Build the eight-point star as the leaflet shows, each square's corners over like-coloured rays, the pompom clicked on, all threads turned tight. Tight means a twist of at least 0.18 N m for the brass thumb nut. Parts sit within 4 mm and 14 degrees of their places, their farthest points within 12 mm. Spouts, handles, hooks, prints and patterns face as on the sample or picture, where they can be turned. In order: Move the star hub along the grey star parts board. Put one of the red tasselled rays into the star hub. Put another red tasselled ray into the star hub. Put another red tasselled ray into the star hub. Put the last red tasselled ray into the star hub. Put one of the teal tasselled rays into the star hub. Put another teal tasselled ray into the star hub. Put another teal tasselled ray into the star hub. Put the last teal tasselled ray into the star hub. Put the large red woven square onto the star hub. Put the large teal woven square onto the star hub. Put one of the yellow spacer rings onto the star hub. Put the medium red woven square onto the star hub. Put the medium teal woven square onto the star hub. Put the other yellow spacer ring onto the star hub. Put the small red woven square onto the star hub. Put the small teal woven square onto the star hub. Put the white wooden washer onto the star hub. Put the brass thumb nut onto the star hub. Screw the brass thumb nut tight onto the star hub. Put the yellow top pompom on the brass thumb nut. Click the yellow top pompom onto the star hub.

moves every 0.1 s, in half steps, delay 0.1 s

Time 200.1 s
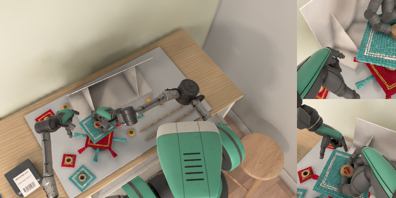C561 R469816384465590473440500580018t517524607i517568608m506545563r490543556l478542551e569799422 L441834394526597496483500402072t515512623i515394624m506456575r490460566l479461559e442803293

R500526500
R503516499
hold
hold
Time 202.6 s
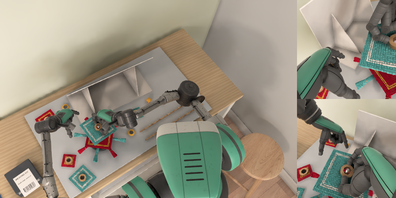C561 R469823384465590474440500580018t517524607i517568608m506545563r490543556l478542551e570803423 L441834394526597496483500402072t515512623i515394624m506456575r490460566l479461559e442803293

R500516500
R500518500
R500522500e503506503
R502538501e506512502
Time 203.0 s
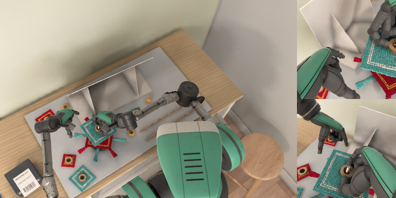C561 R469826384464590475441499581018t517524607i517568608m506545563r490543556l478542551e570804423 L441834394526597496483500402072t515512623i515394624m506456575r490460566l479461559e442803293

R500552500e508522502
R500562500e509528499
R502564501e509530499
R502552501e507524498
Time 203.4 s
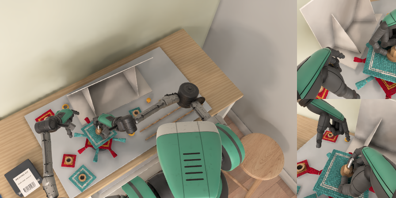C561 R469836384464590474441500581018t517524607i517568608m506545563r490543556l478542551e572808423 L441834394526597496483500402072t515512623i515394624m506456575r490460566l479461559e442803293

R500540500e504518499
R500524500
R500516500
hold
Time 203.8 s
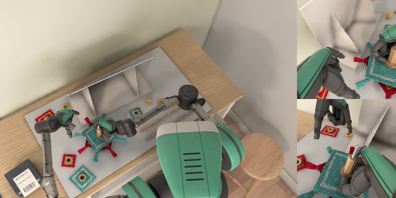C561 R469844384464590474441500581018t517524607i517568608m506545563r490543556l478542551e573812423 L441834394526597496483500402072t515512623i515394624m506456575r490460566l479461559e442803293

hold
Ri501492497
Rt499503499i501493497
Rt499504499i501492497
Rt499506498i501491496
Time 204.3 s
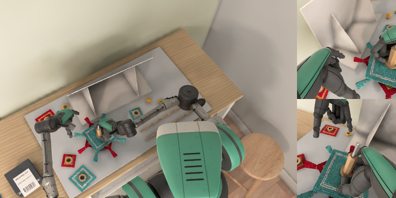C561 R470845384464590474441500581018t517524607i517568608m506545563r490543556l478542551e573812423 L441834394526597496483500402072t515512623i515394624m506456575r490460566l479461559e442803293

Rt500507498i502490496
Rt500508497i502489495
Rt500509497i502488495
Rt500510497
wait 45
R501500498t499509497 L497502503t500496501i500501500
R501498498t500504499i501495498 L493504510501496498500t500487502i500506502
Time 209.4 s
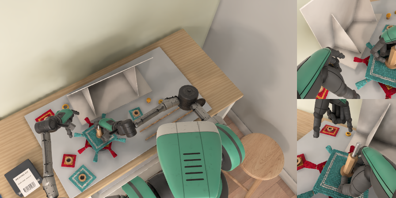C561 R470845384464590474441500581018t517524607i517568608m506545563r490543556l478542551e573812423 L441834394526597496483500402072t515512623i515395624m506456575r490460566l479461559e442803293

Rt500499500i500500501 L485506521501492498500t500485501i500511502
R500496500i500501500 L478510529499486496500t500486496i500515499
R505484504t500498500i500502500 L469514538500482494500t500488489i500511496
R512470508t500497500i500502499 L462518549500478494500t501488484i500509490
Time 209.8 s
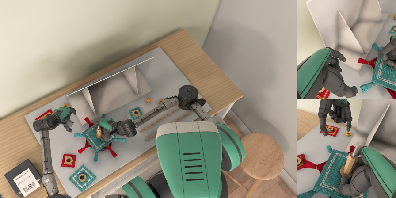C561 R470845384464590474441500581020t517523607i517570609m506545563r490543556l478542551e573812423 L438836399528596498490501401046t515494622i515410625m506456575r490460566l479461559e442804296

R522450515t499496500i499504500m500500501r500500501 L457520556502474494500t501491487i501510484e502500547
R535440523500498500500t499498500i499503500m500499505r500499502l500499501 L454522559502472494500i501511487
R552452529501492496500t499498500i499504500m500500506r500498506l501498505 L452520560502472492500t500498498i500500501
R568482532504484495500m500500506r500499504l500499504e571486528 L453522563500472492500t501492498i500504503m500500498r500500498l500500498
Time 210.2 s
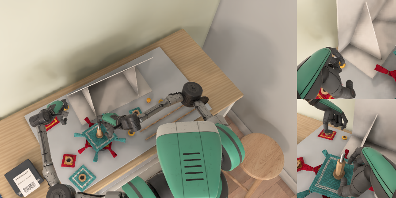C561 R475835387464590474440499580025t516519607i516573608m506544566r490542557l478541552e577809425 L429840411533594503507501400029t516484607i516423609m506456575r490460566l479461559e443805306

R585512537506476494500m500500506r500499506l501499506e597496531 L454522561500472494500t500498499i500500498m500500499r500500501l500500501
R601532540507470492500m500499505r500499505e620504525 L457520556502474494500t500495499i501507495m500500499r500500499l500500499
R609542540507466490500l501499503e631508516 L467520546501478496500t500491498i501510495m500500497r500500497l500500498
R606544537509466490500e628504505 L478522537501482496500t500502500i500500498m500500501r500500501l500500501
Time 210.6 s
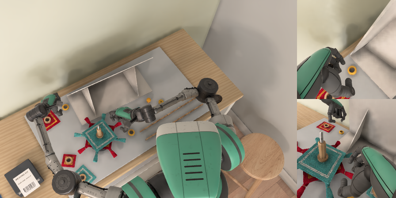C561 R493838395474593473427499569027t516518607i516575608m506544573r490540564l479540558e595808431 L420844423538592510525500403022t516478606i516426609m506456573r490460565l479461559e446806319

R583546528507474492500m500500501r500500501l500500501 L489528528501488498500
R557546518504482493500l500500501 L498528518502492501500t500507501r500500502l500500502
R528542505503488497500 L503524509
R509534497 L503516503500498500500
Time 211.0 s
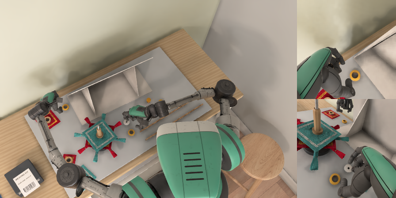C561 R509847400482595474417500556027t516518607i516575608m506544574r490540566l479539559e617809431 L419850429538591513533500405025t516481606i516425608m506456574r490460566l478461560e449807326

R501520496
hold
R500500500
hold
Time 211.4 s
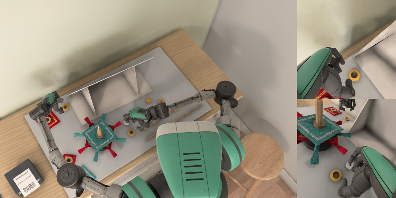C561 R510851399483595474416500554027t516518607i516575608m506544574r490540566l479539560e619811430 L419851429539591513533500406026t516481606i516425608m506456574r490460566l478461560e449808327

L502502501
L506510502
L511520506
L518532510
L522540511
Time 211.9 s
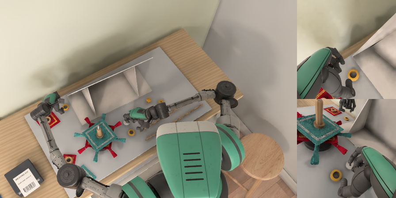C561 R510851399483595474416500554027t516518607i516575608m506544574r490540566l479539560e618811430 L420853429539591513533500406026t516481606i516425608m506456574r490460566l478461560e449809327

L517538507502498501500
L508530502t500498500i500503500
L502522501t501495500i501505500
L500516500
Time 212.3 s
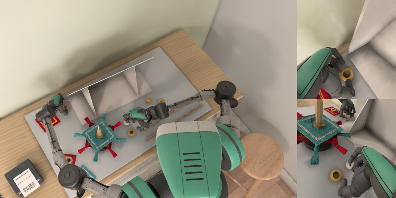C561 R510851399483595474416500554027t516518607i516575608m506544574r490540566l479539560e618811430 L423860431538591514534500406026t516481606i516425608m506456574r490460566l478461560e450813326

L500508500i501505500
L500504500i500505500
Li500505500
Lt500501500i500501500
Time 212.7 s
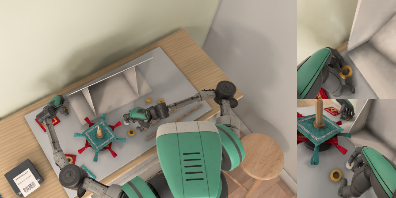C561 R509851399483595474416500554027t516518607i516575608m506544574r490540566l479539560e618811430 L423863431538591514534501406018t517477606i517431608m506456574r490460566l478461560e450814327

Lt500497499i501503498m500500499r500500499l501500499
Lt500492498i501507497m500500497r500500497l501500497
Lt500490497i501509496
Lm500500497r500500497l501500497
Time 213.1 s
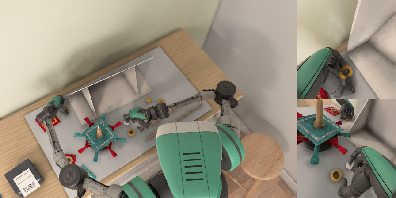C561 R510851399483595474416500554027t516518607i516575608m506544574r490540566l479539560e618811430 L423863431538591514534501406016t517476606i517433607m506456573r490460565l479461559e450814327

Lt500493498i501508498m500500497r500500497l501500497
Lt500496499i501505499m500500497
L500498500t500494498i501507498m500500497r500500497l500500498
L500486500t500496499i501506498m500500497r500500497l500500498
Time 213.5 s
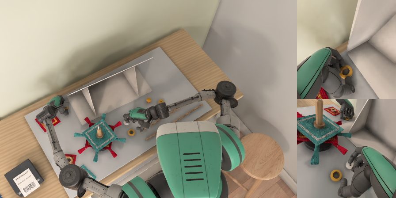C561 R510851399483595474416500554027t516518607i516575608m506544574r490540566l479539560e618811430 L423863431538591514534501406016t517475606i517433608m506456569r491460561l480461555e450814327

L501470498m500500497l500500498
L503444490500504500500m500500497r499499498l500499498e489472482
L510426476500508500500m500500497
L520420450500514500500t500496498m500499498
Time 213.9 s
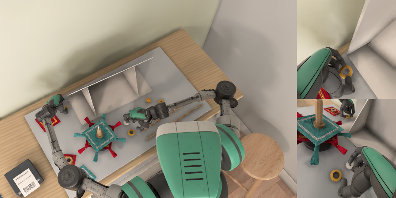C561 R509851399483595474416500554027t516518607i516575608m506544574r490540566l479539560e618811430 L423858430538591514533500406016t517475607i517433608m506456565r491460558l479460553e449811325

L530428424500520500500r500499499l500499499
R500498500501500498500 L542430413498526499500t500494498i501508497
R500498500 L554428414498528499500t500493497r500498499l500499499
L569424427499530497500t500492497i502510496e489476434
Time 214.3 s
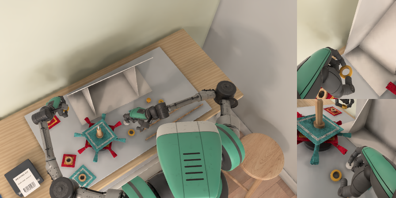C561 R510851399483595474416500554027t516518607i516575608m506544574r490540566l479539560e618811430 L427844419539592510524501403016t517475607i517433608m506455563r490459557l479459552e444807310

L580424437499530497500t500491497i502511496e493472443
L590424448499530497500t500490496i502512495
L593426452499528497500
L594424454499528497500
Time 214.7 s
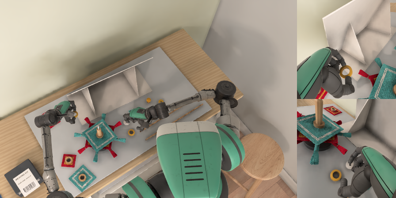C561 R510851399484595474416500554027t516518607i516575608m506544574r490540566l479539560e618811430 L444828403540592501501500400016t517475607i517433608m506455563r490458556l478459551e442802298

L593428452499526497500
L587444450498520499500
L574464450500512500500
L554488460501508498500
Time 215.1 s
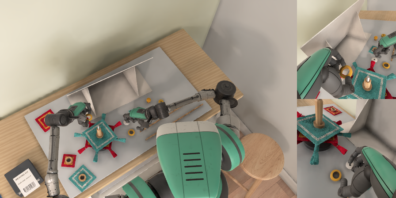C561 R510851399484595474416500554027t516518607i516575608m506544574r490540566l479539560e618811430 L460815394540592494486500401016t517475607i517433608m506455563r490458556l478459551e442799293

L534510471
L517524485
L507532492t500493497i501508496m500499499r500499499
L503532499t500496498i501506498
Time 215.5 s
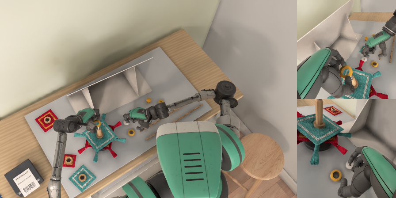C561 R510851399484595474416500554027t516518607i516575608m506544574r490540566l479539560e618811430 L470815386539592492482500402016t517475607i517433608m506455563r490458556l478459551e442799287

L500532500
L500530500
L501526498
L501516498e501496496
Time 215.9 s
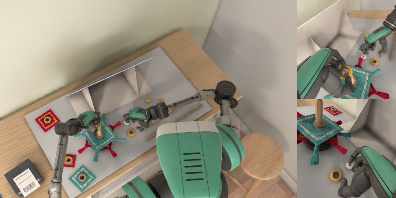C561 R510851399484595474416500554027t516518607i516575608m506544574r490540566l479539560e618811430 L471822386540591492481500402016t517475607i517433608m506454562r490457555l478459551e442801285

hold
hold
hold
L504504499
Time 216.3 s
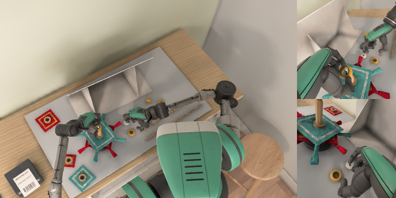C561 R510851399484595474416500554027t516518607i516575608m506544574r490540566l479539560e618811430 L471824386540591492481500402016t517475607i517433608m506454562r490457555l478459551e443800284

L506508500
L506512500
L504514499
L503516499
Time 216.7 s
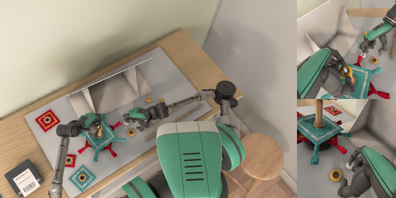C561 R510851399484595474416500554027t516518607i516575608m506544574r490540566l479539560e618811430 L471825386540591492481500402016t517475607i517433608m506454562r490457555l478459551e443801284

L500518500
L500530500
L500542500
L501554498
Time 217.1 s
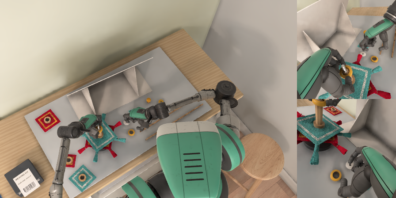C561 R510851399484595474416500554027t516518607i516575608m506544574r490540566l479539560e618811430 L472830386540591492481500402016t517475607i517433608m506454562r490457555l478459551e443802283

L501558498
L501550498
L500536500
L498522499
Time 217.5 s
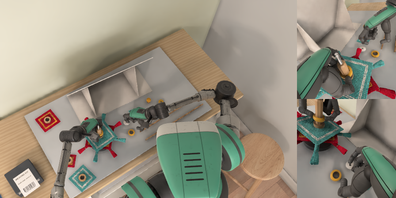C561 R510851399484595474416500554027t516518607i516575608m506544574r490540566l479539560e618811430 L472841386540591492481500402016t517475607i517433608m506454562r490457555l478459551e443804282

L500514500
L501508498
Lt499495498i501507497
Lt499494498i501508497
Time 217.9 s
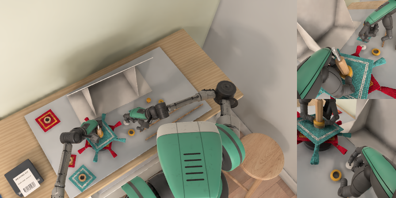C561 R510851399483595474416500554027t516518607i516575608m506544574r490540566l479539560e618811430 L472843386540591493482500402016t517475606i517433608m506454562r490457555l478459551e443805282

Lt500493498i502509497
Lt499494498i501508497
L500502500t500498499i500503499
L500500500t500501500i500499500
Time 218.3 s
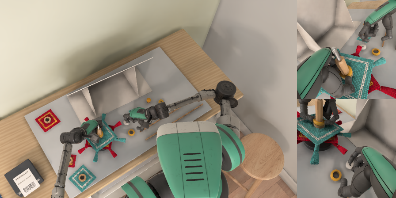C561 R510851399484595474416500554027t516518607i516575608m506544574r490540566l479539560e618811430 L472843386540592493482500402016t518475606i518433607m506454562r490457555l478459551e443805282

L498498499t500502500
L498496499t500503500i500498500
L494484500t499503500i499498500
L487468502t499505500i499494500m500501502r500501501l500501501
